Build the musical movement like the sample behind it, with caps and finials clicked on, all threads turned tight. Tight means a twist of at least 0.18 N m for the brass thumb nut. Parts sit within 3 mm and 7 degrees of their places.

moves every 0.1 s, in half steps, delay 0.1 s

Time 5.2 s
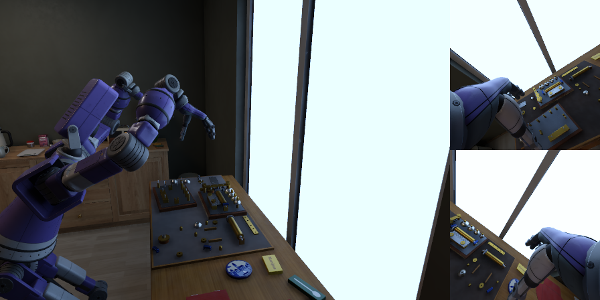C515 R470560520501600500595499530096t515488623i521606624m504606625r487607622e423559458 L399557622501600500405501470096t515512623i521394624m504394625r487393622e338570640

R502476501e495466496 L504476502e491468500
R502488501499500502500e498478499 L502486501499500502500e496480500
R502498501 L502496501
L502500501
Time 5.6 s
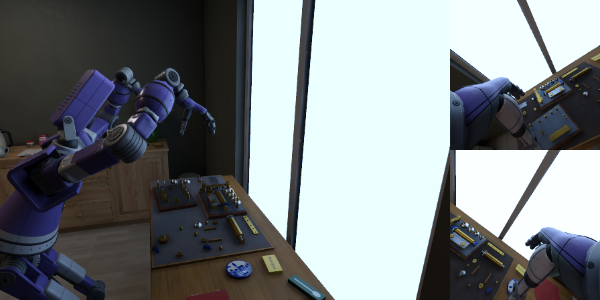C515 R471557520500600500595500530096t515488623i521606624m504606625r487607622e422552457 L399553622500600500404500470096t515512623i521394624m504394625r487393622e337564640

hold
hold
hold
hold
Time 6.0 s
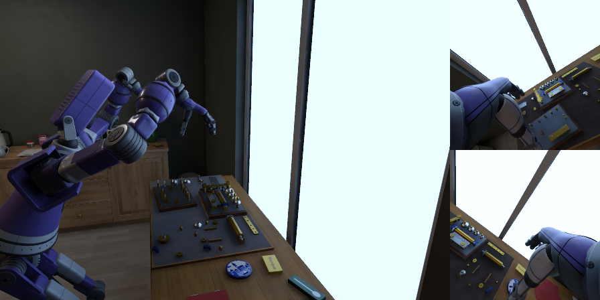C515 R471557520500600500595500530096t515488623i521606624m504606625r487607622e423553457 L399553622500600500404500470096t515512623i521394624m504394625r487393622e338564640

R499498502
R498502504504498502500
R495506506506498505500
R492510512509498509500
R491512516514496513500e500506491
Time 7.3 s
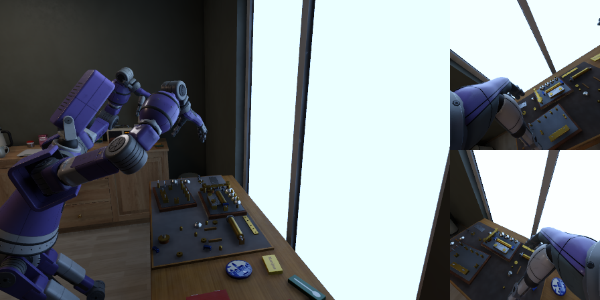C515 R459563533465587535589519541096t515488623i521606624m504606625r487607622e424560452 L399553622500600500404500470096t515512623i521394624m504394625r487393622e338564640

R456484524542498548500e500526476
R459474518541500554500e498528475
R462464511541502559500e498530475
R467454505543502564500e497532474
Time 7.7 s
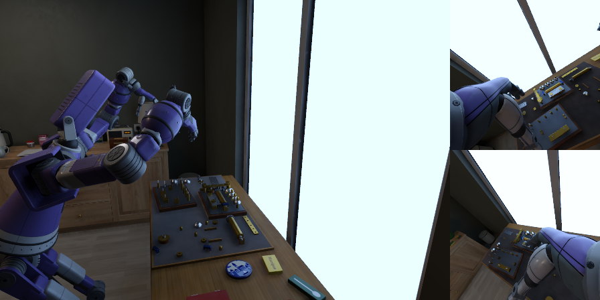C515 R449558539439555556579536550096t515488623i521606624m504606625r487607622e424566447 L399553622500600500404500470096t515512623i521394624m504394625r487393622e338564640

R478448496542502570500e496534472
R486436487544504576500e494534471
R497430477543504579500e489534466
R514430465542504585500e490534469
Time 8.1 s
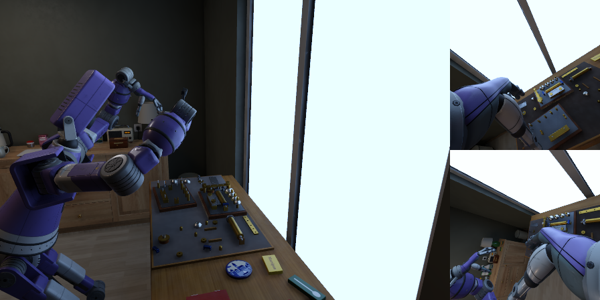C515 R443544539426498567556553564096t515488623i521606624m504606625r487607622e423573441 L400553622500600500404500470096t515512623i521394624m504394625r487393622e338564640

R533432453540502591500e486532467
R550438444539502593500e483530466
R566446434539500597500e484530468
R580460427540498600500e480532467
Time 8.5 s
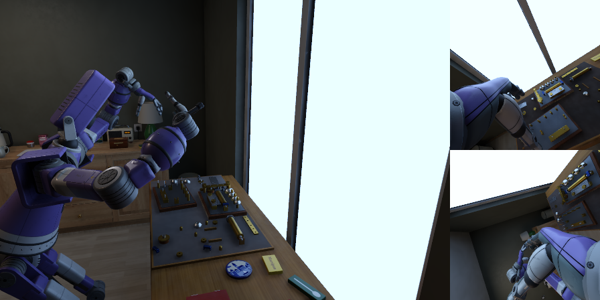C515 R450527529451436559520557580096t515488623i521606624m504606625r487607622e420579433 L399553622500600500404500470096t515512623i521394624m504394625r487393622e338564640

R591480423537496601500e479532468
R599498418537494605500e478528468
R602520417538492604500e474522466
R601544419538490604500e475518469
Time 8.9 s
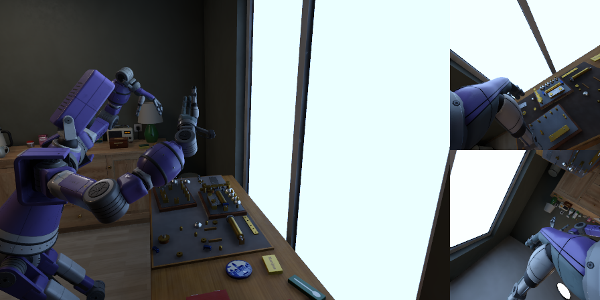C515 R472521511515407534481532593096t515488623i521606624m504606625r487607622e415586426 L399553622500600500404500470096t515512623i521394624m504394625r487393622e338564640

R598564422539486606500e469518466
R585580429539486602500e473520472
R574598435541484603500e470518471
R557608443541484598500e468510470
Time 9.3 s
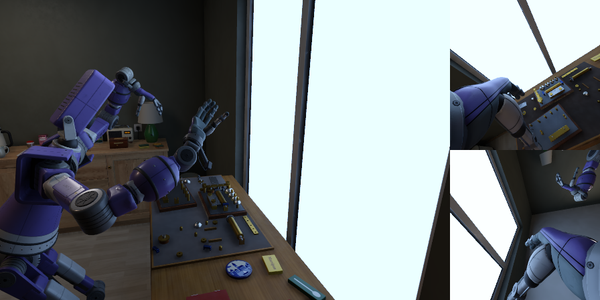C515 R496535493577439515467481592096t515488623i521606624m504606625r487607622e409590419 L399553622500600500404500470096t515512623i521394624m504394625r487393622e338564640

R541614453541482598500e469506472
R524618463541482596500e470506475
R505620469542484594500e471504473
R491622476539486593500
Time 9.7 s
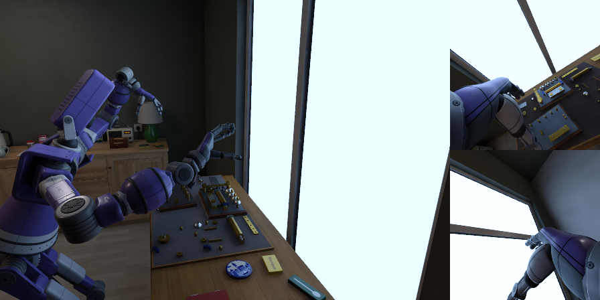C515 R506563482598503518488435575096t515488623i521606624m504606625r487607622e402592413 L399553622500600500404500470096t515512623i521394624m504394625r487393622e337563640

R476622480534486593500
R460626482525486593500e473496481
R451618482511484582500e475488482
R452602476494484566500e484490488
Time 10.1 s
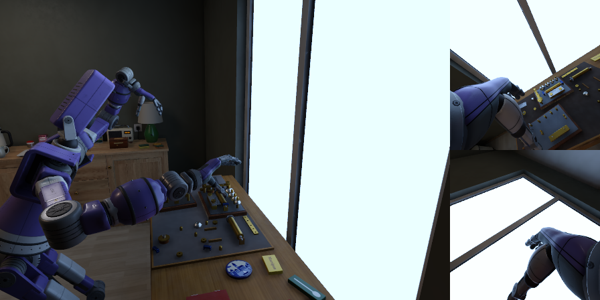C515 R500593478572560536534425557096t515488623i521606624m504606625r487607622e396592408 L399553622500600500404500470096t515512623i521394624m504394625r487393622e338564640

R454590470481482551500
R457578465473480538500
R460566462471478529500
R462560458469476523500
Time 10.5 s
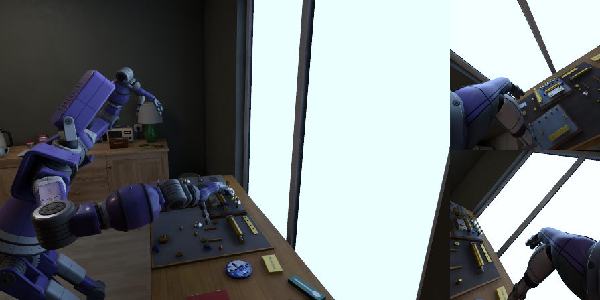C515 R488614472538586534551450570096t515488623i521606624m504606625r487607622e393590406 L399553622500600500404500470096t515512623i521394624m504394625r487393622e338564640

R465552457472476518500
R465546455473476516500
R467538456475478515500
R470532460478480514500
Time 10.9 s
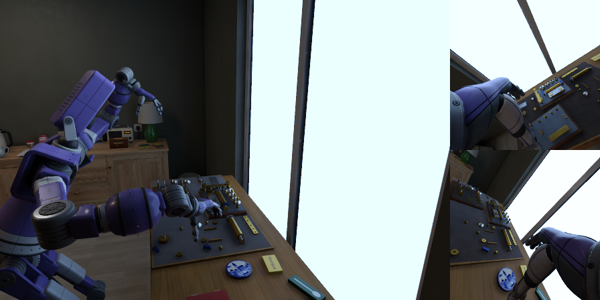C515 R479627462519596520543474587096t515488623i521606624m504606625r487607622e393591406 L399553622500600500404500470096t515512623i521394624m504394625r487393622e338564640

R471528462481480513500
R472522465483482512500
R475516469486484511500
R479512475489488510500
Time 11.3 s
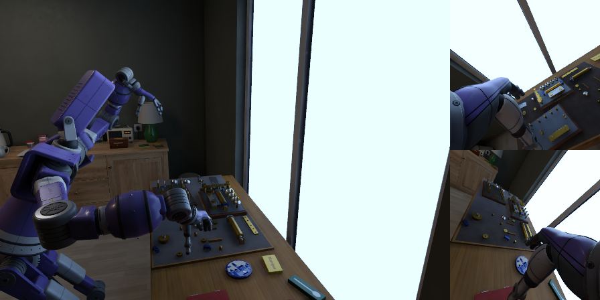C515 R472633453508599508531490595096t515488623i521606624m504606625r487607622e394591407 L399553622500600500404500470096t515512623i521394624m504394625r487393622e338564640

R482510481491490509500
R486508483493492506500
R491506487496494505500
R494504493
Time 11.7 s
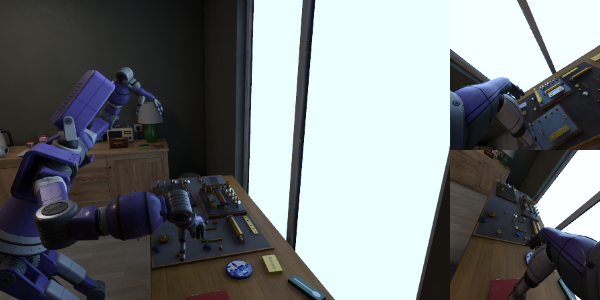C515 R468635448501600501523499597096t515488623i521606624m504606625r487607622e394591407 L399553622500600500404500470096t515512623i521394624m504394625r487393622e338564640

hold
R500500500
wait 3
B501502500
B502505500
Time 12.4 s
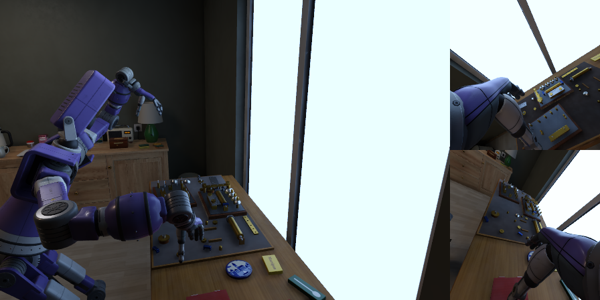C515 R467636447500600500522500598096t515488623i521606624m504606625r487607622e394591407 L399553622500600500404500470096t515512623i521394624m504394625r487393622e338564640

B502509499
B503512499
B504514499
B505516499
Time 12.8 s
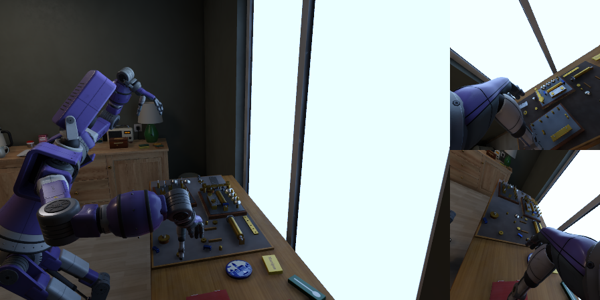C515 R467636451500600500522500597096t515488623i521606624m504606625r487607622e394591411 L399553627500600500404500471096t515512623i521394624m504394625r487393622e338564643

B506519498
B507522498
B508524498
B508526498
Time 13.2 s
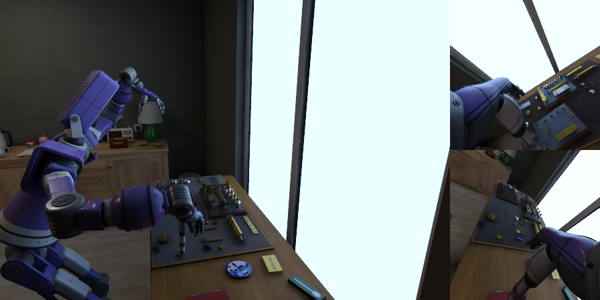C515 R467636460500600500523500597096t515488623i521606624m504606625r487607622e394591419 L400553635500600500404500471096t515512623i521394624m504394625r487393622e339564652

B508528497
B509530497
B510533497
B511534497
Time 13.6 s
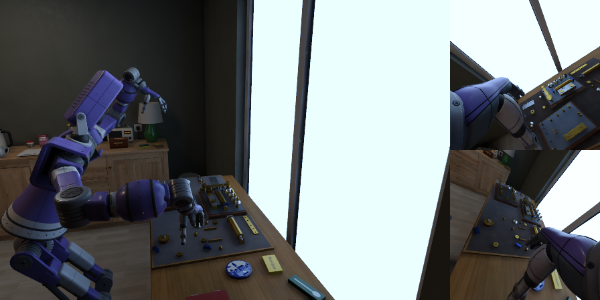C515 R466636472500600500524500597096t515488623i521606624m504606625r487607622e393591431 L401553648500600500404500472096t515512623i521394624m504394625r487393622e340564664

B511535497
B511537497
B511537497
B512538497
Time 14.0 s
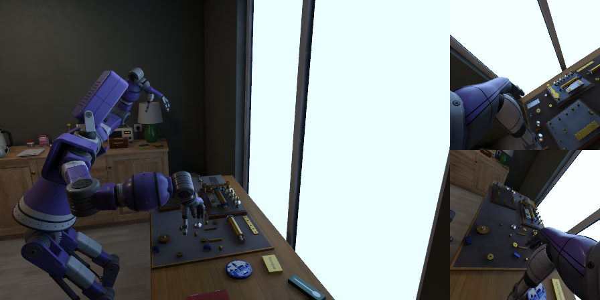C515 R466636487500600500525500597096t515488623i521606624m504606625r487607622e392591446 L402553663500600500404500473096t515512623i521394624m504394625r487393622e341564680

B512539497
B512539497
B512540496
B512540496
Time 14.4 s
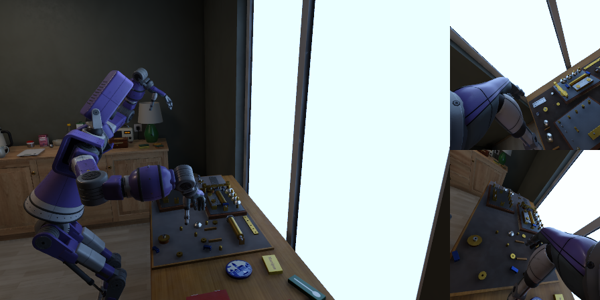C515 R466636503500600500525500597096t515488623i521606624m504606625r487607622e391591463 L404553681500600500404500474096t515512623i521394624m504394625r487393622e343564698

B512540497
B512539497
B512538497
B512536497
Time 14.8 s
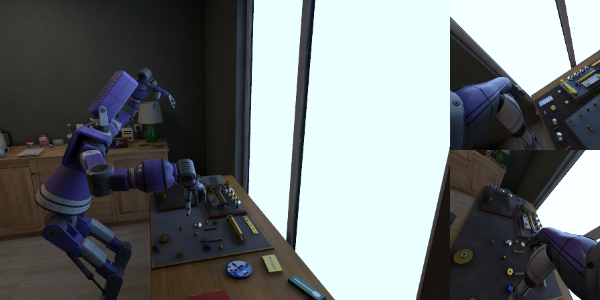C515 R465636520500600500526500596096t515488623i521606624m504606625r487607622e391591481 L405553698500600500403500475096t515512623i521394624m504394625r487393622e344564716

B511536497
B510534497
B510534497
B510532497
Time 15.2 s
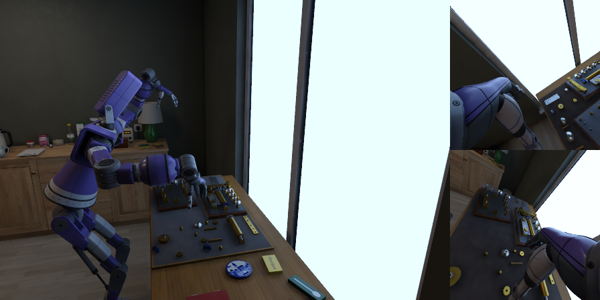C515 R465636535500600500527500596096t515488623i521606624m504606625r487607622e390591497 L407553713500600500403500476096t515512623i521394624m504394625r487393622e346564732

B510530497
B509527498
B508525498
B507523498
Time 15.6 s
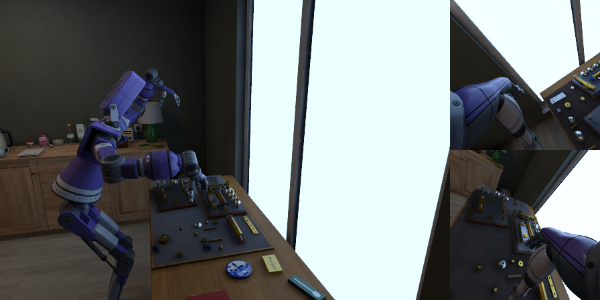C515 R466636548500600500528500596096t515488623i521606624m504606625r487607622e390591510 L409553726500600500403500476096t515512623i521394624m504394625r487393622e348564746

B506520498
B505518499
B505516499
B504513499
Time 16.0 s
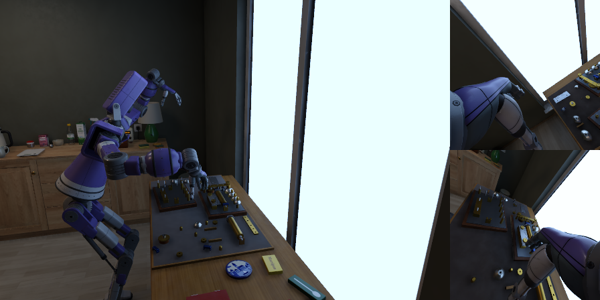C515 R466636556500600500529500596096t515488623i521606624m504606625r487607622e390591519 L410553735500600500403500477096t515512623i521394624m504394625r487393622e349564755

B503510499
B502507499
B501504499
hold
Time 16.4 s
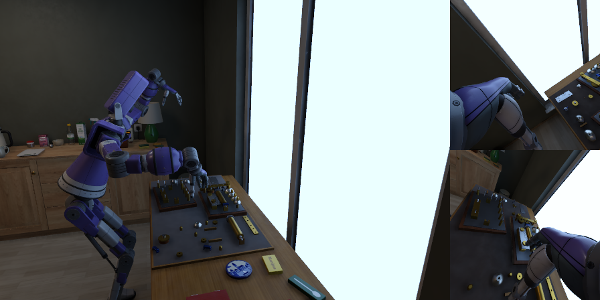C515 R466636560500600500529500596096t515488623i521606624m504606625r487607622e390591524 L410553739500600500403500477096t515512623i521394624m504394625r487393622e350564760

hold
hold
Rm500498500
Ri498500500m500481499r500489501
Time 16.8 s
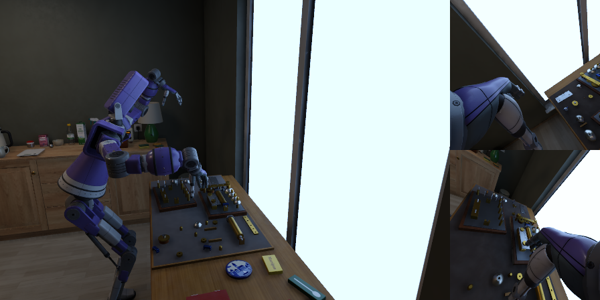C515 R466636559500600500529500596096t515488623i521606624m504606625r487607622e390591524 L410553739500600500403500477096t515512623i521394624m504394625r487393622e350564760

Ri496500500m500456485r500458494
Ri495500500m502444462r502436467
Rm502458456r503448447
Ri498500500m502481468r502476456
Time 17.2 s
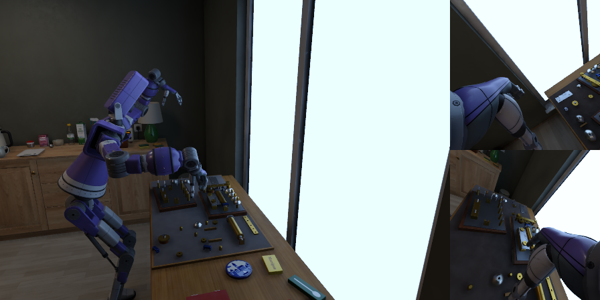C515 R466636559500600500529500596076t515488623i517605624m505553600r488551604e390591524 L410553739500600500403500477096t515512623i521394624m504394625r487393622e350564760

Rr501496478
Rm500499493r500499493
Rm500500495r500500495
R497502497500498500500 L501506503
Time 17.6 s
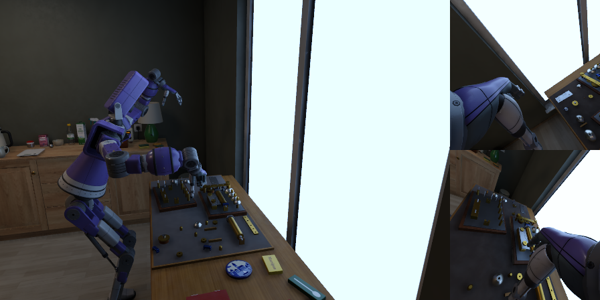C515 R466636559500600500529500596072t515488623i516605624m506543577r490539569e390591524 L410553739500600500403500477096t515512623i521394624m504394625r487393622e350564760

R490508493500494500500r500501498 L502516505500504500500
R481516484500488500500t500506501i500494501 L501534512500506500500e468516512
R471524478500480500500t500511501i500489501 L503554521500510500500e449524516
R461532471500474500500t500511501i500489501 L505572527500514500500e446536517
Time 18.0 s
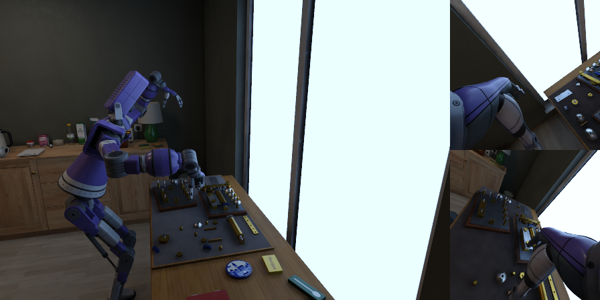C515 R463638557500600500522500597067t515491624i516602625m506544574r490540566e389591524 L411559741500600500402500480096t515512623i521394624m504394625r487393622e347566762

R454538466500470500500t500512500 L505584531500514500500
R449542459500466500500t500506500i500493500 L508594535500516500500
R449544459500464500500t500502500i500498500 L508592535498518499500
R447544458499464502500t500513500i500485500m500500499r500500499 L507596536500518500500
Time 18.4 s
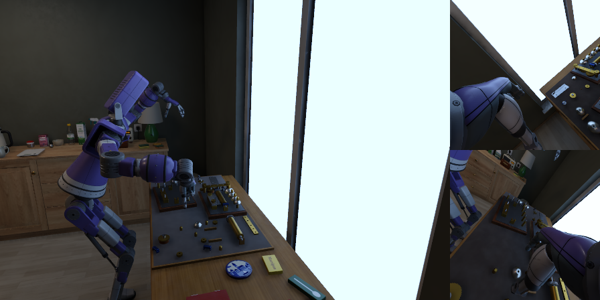C515 R453646549501600500499500600049t515503624i516591625m506544574r490540566e385590522 L412577748500600500400500492096t515512623i521394624m504394625r487393622e335575765

R447544458499464502500t499502500i499498500m501500500r501500500 L506598536500518500500
R449544459500464500500m500500501r501500500 L506596534500518500500
R449546459500464500500t500495500m500500501r500500501 L507596536500516500500
R450544461500466500500r499500500 L508594535501516498500
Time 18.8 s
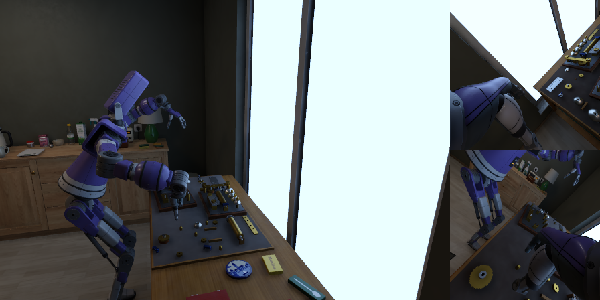C515 R441656540500600501472499596044t515507624i515587625m506544574r491540566e382590521 L414598755499600500400499506096t515512623i521394624m504394625r487393622e324581765

R450544459497466501500 L508596535501518498500
R457542465497470501500 L506594536500518500500
R466538473500476500500 L506594536500516500500
R477528483500484500500 L507586532500514500500
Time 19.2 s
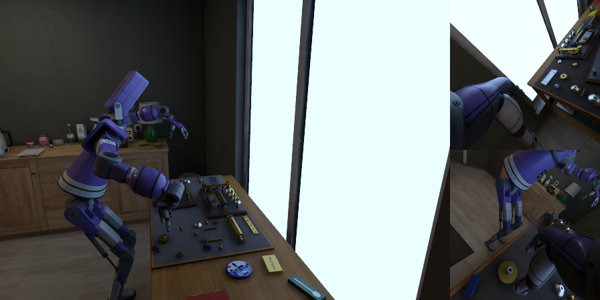C515 R431666532500600500450500587046t515505624i515588625m506544575r490540566e380591520 L415620763500600500402500519096t515512623i521394624m504394625r487393622e320584765

R487520490 L507574528500514500500
R495512496500496500500 L506556520500510500500
L503536512501506498500
L501520507501504498500
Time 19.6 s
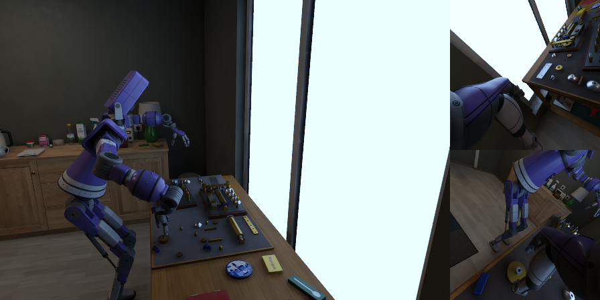C515 R428670530500600500445500583046t515505624i515588625m506544575r490540566e380591520 L417634768500600500404500528096t515512623i521394624m504394625r487393622e322585765

R500500500
hold
hold
hold
R501508498
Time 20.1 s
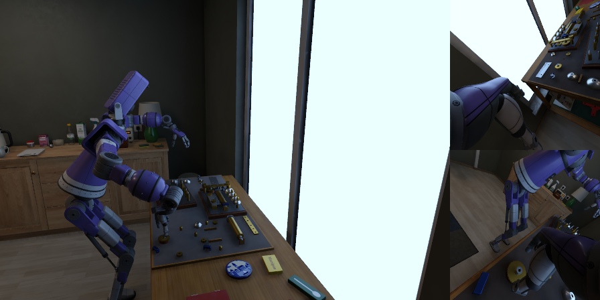C515 R428670530500600500445500583046t515505624i515588625m506544575r490540566e381591520 L417636769500600500404500529096t515512623i521394624m504394625r487393622e322586765

R503516499
R505526498
R505532498
R503532499
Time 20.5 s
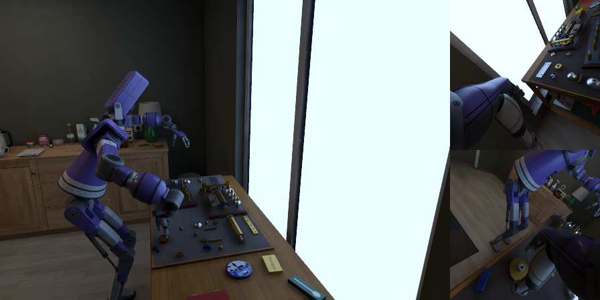C515 R429674530500600500445500583046t515505624i515588625m506544575r490540566e382593521 L417636769500600500404500529096t515512623i521394624m504394625r487393622e322586765

R502528501
R500520500
R500514500
hold
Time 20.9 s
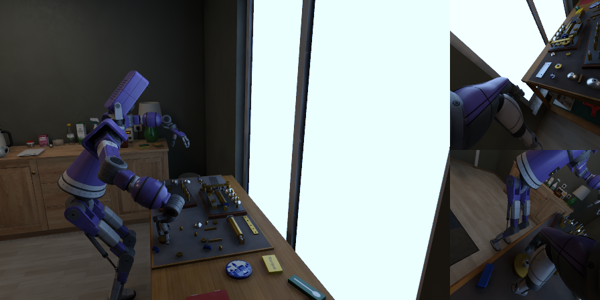C515 R429679530500600500445500583046t515505624i515588625m506544575r490540566e384597522 L417636769500600500404500529096t515512623i521394624m504394625r487393622e322586765

R500502500
Rt500502500i500496500
Rt500504500i500494500
Rt500504500
Rt500504500i500495500
